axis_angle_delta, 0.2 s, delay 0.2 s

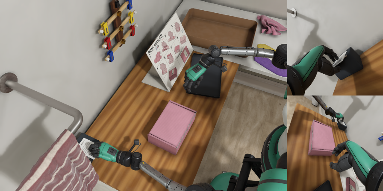R 510 -249 170, 4 8 -100, 51 86 9, 30, tips 15 24 124, 24 69 125, 7 69 125, -10 40 66, -21 39 60. L 792 265 80, 74 24 -63, -65 -2 -76, 24, tips 15 -27 125, 23 -65 126, 6 -66 126, -10 -40 66, -22 -39 60. Base. Camera 290 599 1195, 32 -53 -79, -87 -48 -4

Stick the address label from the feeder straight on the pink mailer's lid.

right position: 0.0 0.0 0.0; gripper: 3.0; thumb: 0.0 0.1 0.0; index: 0.0 0.0 0.0; middle: 0.0 0.0 0.0; ring: 0.0 0.0 -0.1; little: 0.0 0.0 0.0
left position: 0.0 0.0 0.0; gripper: 0.6; thumb: 0.0 -1.0 0.0; index: 0.0 1.1 0.0; middle: 0.0 1.0 0.0; ring: 0.0 0.0 0.0; little: 0.0 0.0 0.0
base: 0.0 0.0 0.0
